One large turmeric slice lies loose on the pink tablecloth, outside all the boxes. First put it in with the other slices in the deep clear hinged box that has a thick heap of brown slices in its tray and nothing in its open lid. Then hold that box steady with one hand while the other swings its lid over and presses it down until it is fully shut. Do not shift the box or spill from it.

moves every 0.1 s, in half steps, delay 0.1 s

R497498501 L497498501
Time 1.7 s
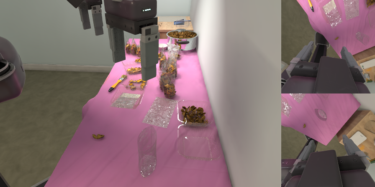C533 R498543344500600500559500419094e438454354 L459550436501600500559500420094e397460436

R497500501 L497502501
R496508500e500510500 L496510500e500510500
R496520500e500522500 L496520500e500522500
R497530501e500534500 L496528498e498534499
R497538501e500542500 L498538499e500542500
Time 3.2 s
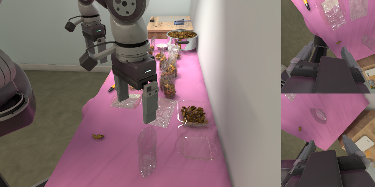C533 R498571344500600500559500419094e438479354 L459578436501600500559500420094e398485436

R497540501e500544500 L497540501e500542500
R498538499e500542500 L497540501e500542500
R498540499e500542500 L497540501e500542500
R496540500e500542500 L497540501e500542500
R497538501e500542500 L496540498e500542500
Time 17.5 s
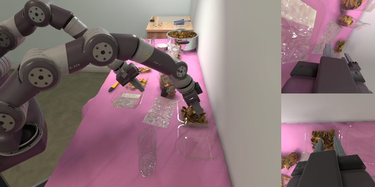C533 R560626412548587512505511401037e473545382 L504622444561579503579439507000e415534439

R504496379530518484500 L583534428501512470500
R504496379530520484500 L575532433501512472500
R501498382530518484500 L566530445500510474500
R499504387529516486497 L555528460500508478500
R493516400527514487500 L546528473499506482500
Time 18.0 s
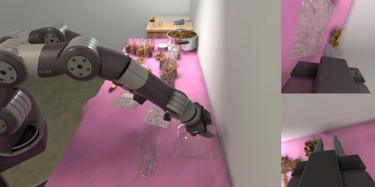C533 R562625377564572528492542410037e466546361 L527632426579561496561421497000e426555432

R487528415524514488500 L544530483499504482500
R484534433519512491500 L539528488499502482500
R486530455514508493500 L533526492500500485500
R487522473510506496500 L523520496498500488500
R492510488 L511510500
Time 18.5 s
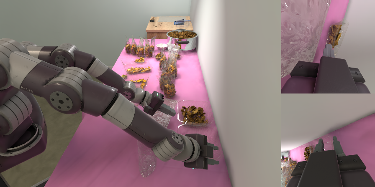C533 R560631357574559533488560421034e460560349 L538640421586550493550413496000e430573430

Le455606505
Le454598503
R497498501 Le454598503
Le454598503
Le454598503
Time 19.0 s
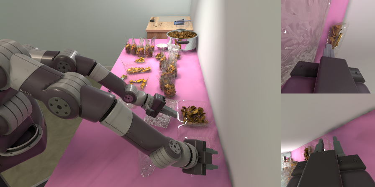C533 R559633355575558533487562422034e459562348 L540642421588548493548412497000e430577430

L496496500
Le451598504
Le451600504
Le451602504
Le451602504
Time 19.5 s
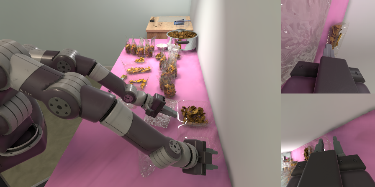C533 R559633355575558533487562422034e459562348 L540642421588548493548412497000e430577430

hold
hold
hold
hold
hold
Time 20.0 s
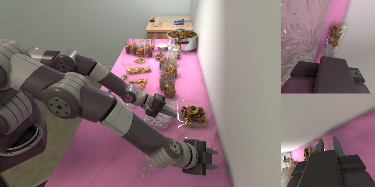C533 R559633355575558533487562422034e459562348 L540642421588548493548412497000e430577430

hold
hold
hold
R498508510 L504500502
R501518520 L511504500
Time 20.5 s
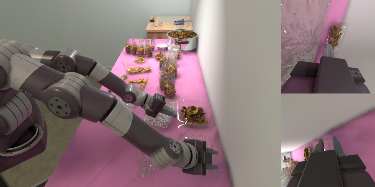C533 R559633355575558533487562422034e459562348 L540642421588548493548412497000e430577430

R502522522498498499500 L513506499
R501518518 L512504498501500498500
R499516517 L510502497
R498514514 L505500498
L503498499
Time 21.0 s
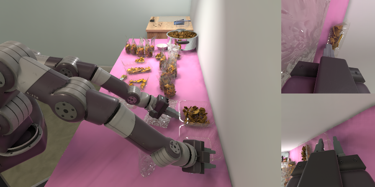C533 R560639360574558534488561422034e460566350 L544643420588547493547412496000e430584430

R497500503
hold
R497498501500500500497
hold
hold
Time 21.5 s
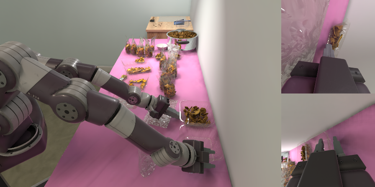C533 R560640361574558534488561422031e460567351 L544644420588547493547412496000e430586430

R498496499500500500497
hold
R497496501500500500497
hold
R497498501501500498497
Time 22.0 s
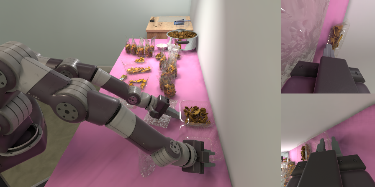C533 R560640361574558534488561422025e461567351 L544644420588547493547412496000e430586430

hold
R496498498500500500497
hold
R497496501500500500497
hold
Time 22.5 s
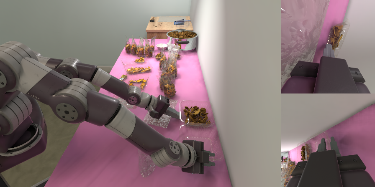C533 R560640361574558534488561422019e460567351 L544644420588547493547412496000e430586430

R497496501500500500497
hold
R498496499500500500497
hold
R497498501
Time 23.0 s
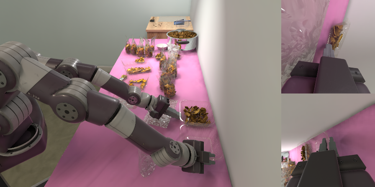C533 R560639361574558534488561422012e460567351 L544644420588547493547412496000e430586430

hold
hold
hold
hold
hold
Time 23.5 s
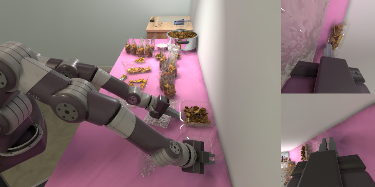C533 R560640361574558534488562422012e461567351 L544644420588547493547412496000e430586430

hold
L495496502
R498498499500498500500 L493496501
L490496503
R497498501500498500500 L488498502
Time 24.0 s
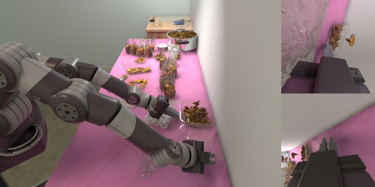C533 R560640361574558535488562422012e461567351 L543643420588547493547412496000e430585430

R497496501 L488498502
R497496501498498499500 L491496501
hold
R498496499500498500500
hold
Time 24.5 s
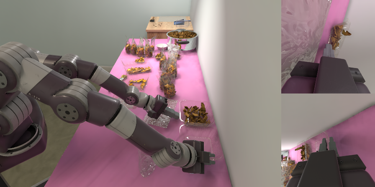C533 R560640361574558535490561422012e461567350 L542644420588547493547412496000e430582430

hold
R496498500
hold
hold
hold
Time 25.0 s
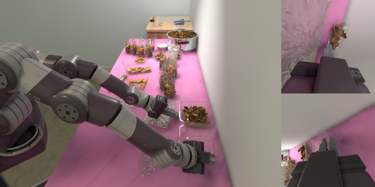C533 R560640361573558536490561422012e461567350 L542644420588547493547412496000e430582430

hold
hold
hold
hold
hold
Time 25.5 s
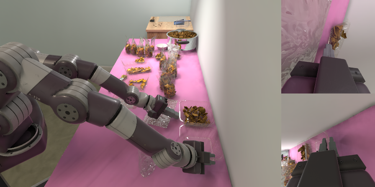C533 R560640361573558536490561422012e461567350 L542644420588547493547412496000e430582430

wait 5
R497498503
hold
hold
R496486498493500501500 L500498500
R496474498486500503500 L502498501
R498458499475500503500 L502498501
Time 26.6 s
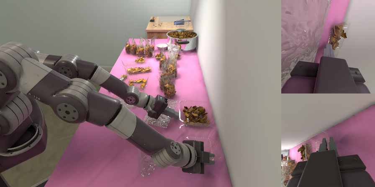C533 R560639361573559535489560421012e461566350 L542644420588547493547412496000e430583430

R499448502465500505500 L502496501
R500436506456498508500 L502496501
R499430513451498508500
R501428518449500509500
R505426524447500508500
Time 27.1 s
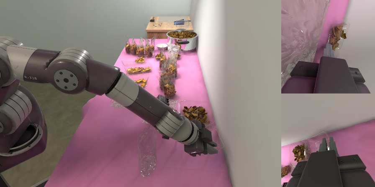C533 R560626362570570514487531406012e462547357 L543644420588547493547412496000e430585430

R502428531442500509500e526418563 L498498499
R497432540433500511500e502462574
R482442549427500520500
R481438563432500524500
R494448562444500516500
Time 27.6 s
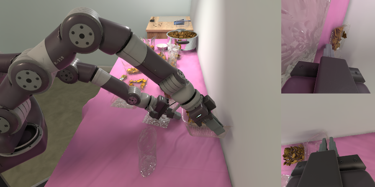C533 R563610369567572480486486402012e468530371 L544644420588547493547412496000e430585430

R508456555447500508500
R511462558448500507500
R511466563448500507500
R509474562452500506500
R507480557456500506500
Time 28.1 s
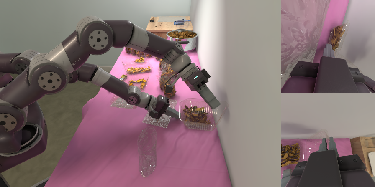C533 R564599384559561447490440421012e470541389 L544644420588547493547412496000e430585430

R504486543466500503500
R501492529478500502515
R498496514487500499500
hold
R498498499499500497500
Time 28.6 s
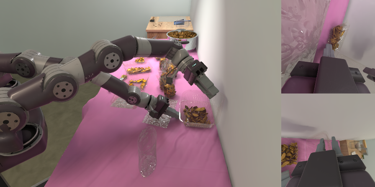C533 R566597394556548432493421439027e473560399 L544644420588547493547412496000e430585430

R498498504503500497511
R495500522513500495500
R495502543525500491515
R492502562536498487500
R490506572538498485513
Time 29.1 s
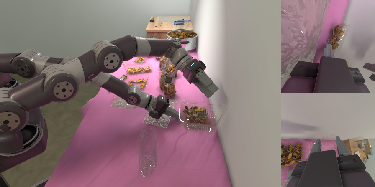C533 R566597399558551437490427432053e473560401 L544644420588547493547412496000e430585430

R484506576536496487500
R482506575532496490508
R480508574530496491500
R479512572526496489505
R477518571523496490500
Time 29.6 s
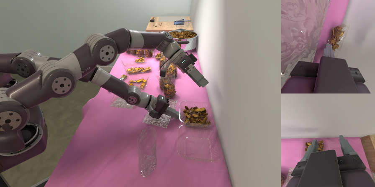C533 R563599418566561456485453413074e468555405 L544644420588547493547412496000e430585430

R478522569520498493500
R477524566519498495500
R477520556517498496500
R480494528513500501500
R486470492510502506500
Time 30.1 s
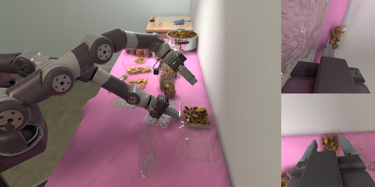C533 R558605436570564468484470406079e465557410 L544644421588547493547412496000e430585430

R497476460512502513500
R507500440513504521500
R514514434516506524500
R516518435516506524500
R516524440514506523500
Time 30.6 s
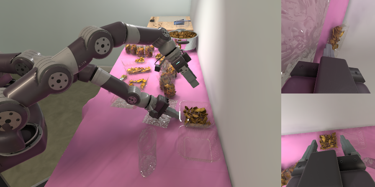C533 R558603426560575474485479403079e467549403 L543644420588547493547412496000e430585430

R512530449513504521500
R507542468509504515500
R501550487
R499548502
R498540506500500500500
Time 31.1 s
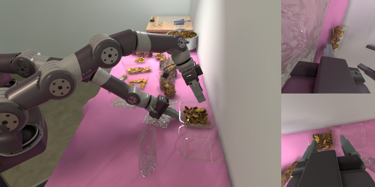C533 R562613416548586480484486402079e474554396 L544644420588547493547412496000e430585430

R497522503
hold
hold
hold
hold
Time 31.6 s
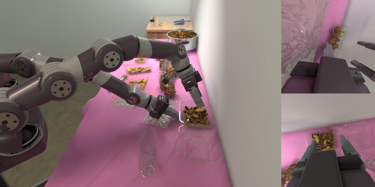C533 R562619416547586480484486402079e474557396 L544644420588547493547412496000e430585430

hold
hold
R499488476494498493497
R500480448491496485500
R499472418489496478497
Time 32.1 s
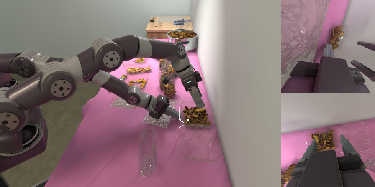C533 R562619415549585479484485402076e474555396 L544644420588547493547412496000e430585430

R497474397491496475500
R497488391505498476497
R497506391520498482500
R499520392531500487497
R499524398537500489500
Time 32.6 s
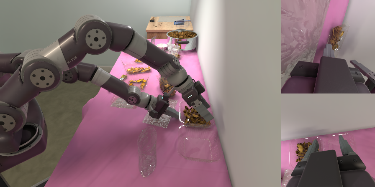C533 R563616389565574481484489402070e470536382 L543644420588547493547412496000e430585430

R497522417536500491497
R493518437531500493500
R492518445526500494497
R490526444530500495500
R487534443538502496497
